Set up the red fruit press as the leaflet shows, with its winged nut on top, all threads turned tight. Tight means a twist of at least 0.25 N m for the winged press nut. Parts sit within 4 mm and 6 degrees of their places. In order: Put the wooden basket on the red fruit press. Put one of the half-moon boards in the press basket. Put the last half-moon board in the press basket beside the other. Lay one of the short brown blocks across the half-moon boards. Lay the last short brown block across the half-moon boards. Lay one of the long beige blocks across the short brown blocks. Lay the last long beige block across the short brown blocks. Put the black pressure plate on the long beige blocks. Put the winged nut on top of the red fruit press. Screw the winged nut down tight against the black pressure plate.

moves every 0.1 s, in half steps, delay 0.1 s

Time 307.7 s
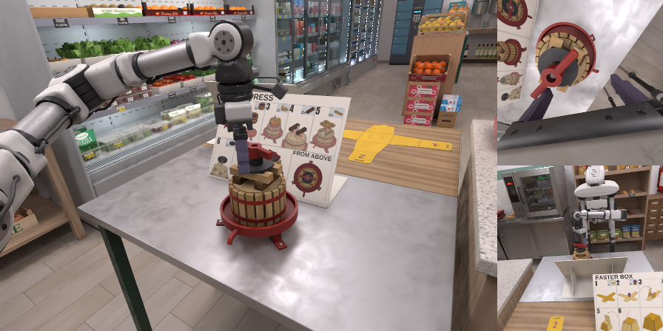C526 R490565383500600500509500400109e403526404

R505502503
R531502521
R560502532
R580502515
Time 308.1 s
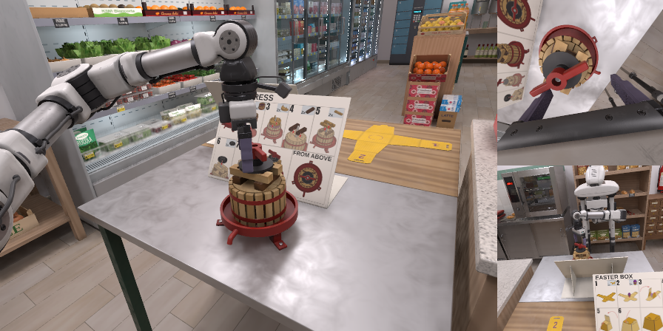C526 R493565386500600500510500400109e405526404

R581502483
R559500446
R529500424
R487500421e504498499
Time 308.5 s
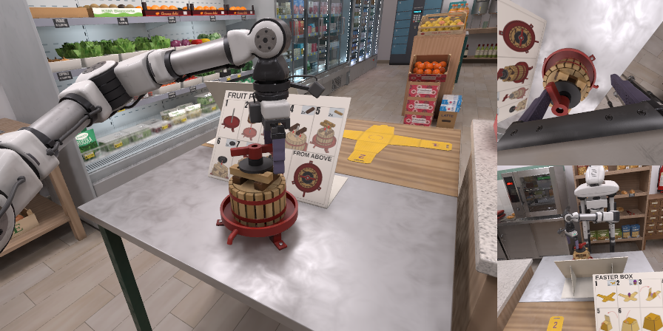C526 R507565381500600500510500400110e419525401

R454500432
R427502465
R419502502
R429502541
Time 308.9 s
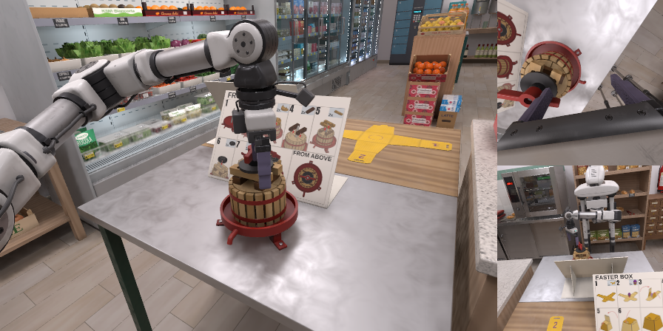C526 R497566370500600501509501400109e416524402

R452500566
R485500571
R511502565
R525502547
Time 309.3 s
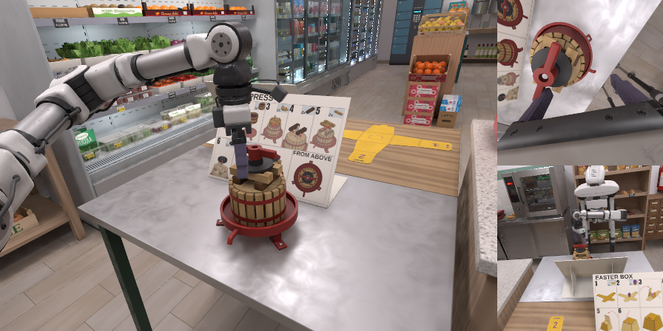C526 R490566382500600500509500400109e403526404

R530502532
R529500517
R526500512
R524500506
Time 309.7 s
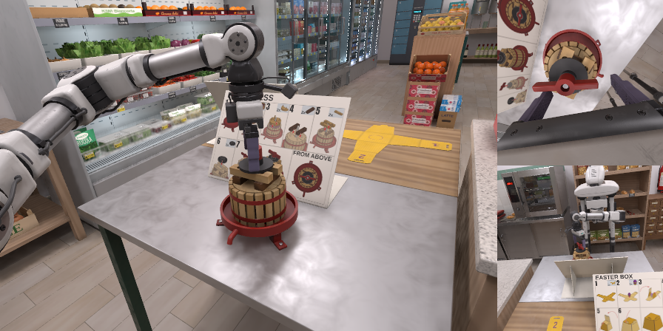C526 R495566388499600500510500400109e407527404

R527500503
R525502502
hold
hold
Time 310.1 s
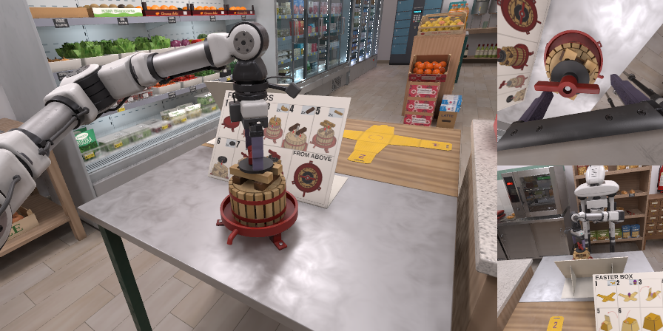C526 R496566388498600500513500401109e410526404

hold
R500502497
R483496493
R481472493
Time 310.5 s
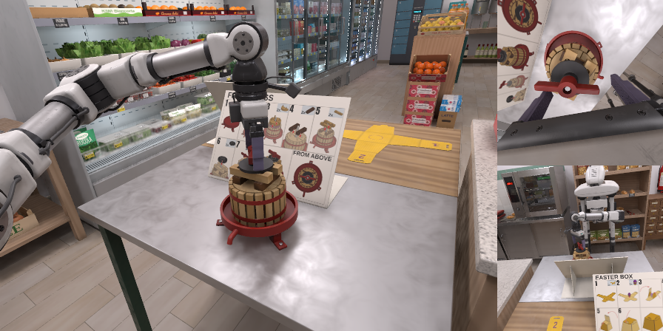C526 R496566388499600500513500401110e409526404

R485444495500506497500
R486436491505502490500
R481444485511500485500e463480495
R472452480516500478500
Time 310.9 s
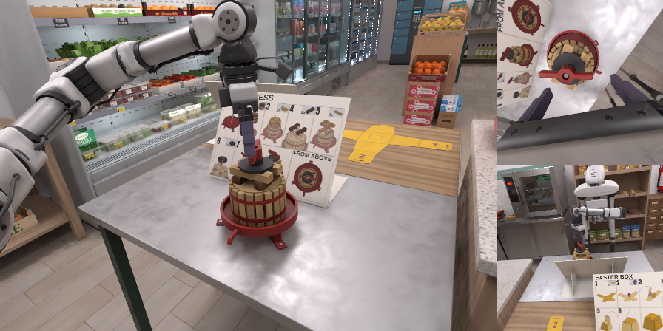C526 R492556386504600502510502401109e405522403

R466456476520502474500
R465460475520500472500
R466460474519500473500
R465460475519500473500
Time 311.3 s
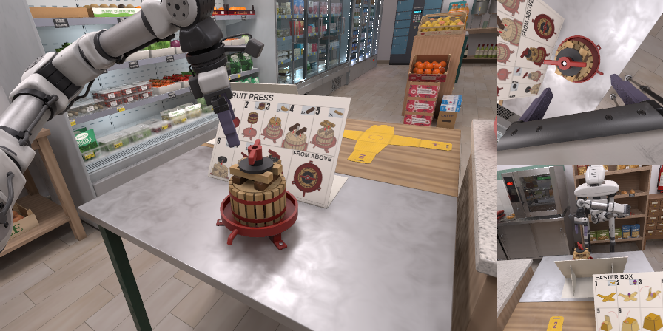C526 R485547382522596516511514402109e393519402

R468462475519500476500
R478476484512500484500
hold
hold
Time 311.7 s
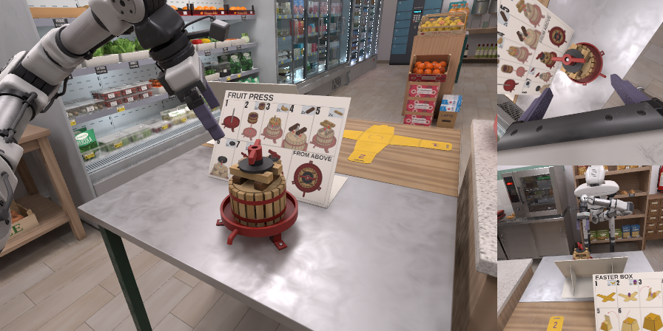C526 R480540378536590526514522403109e382518400

hold
hold
hold
hold
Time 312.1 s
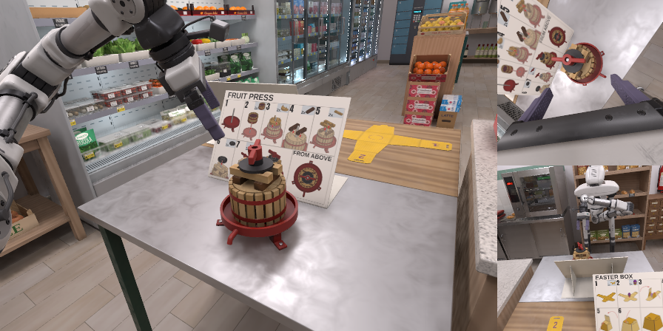C526 R480540378536590526514522403109e382518400

hold
hold
hold
hold
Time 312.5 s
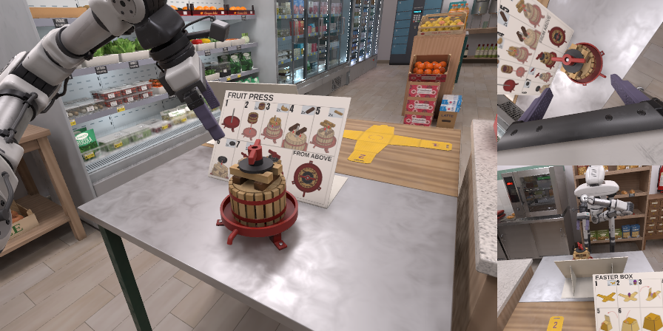C526 R480540378536590525514522403109e382518400

done
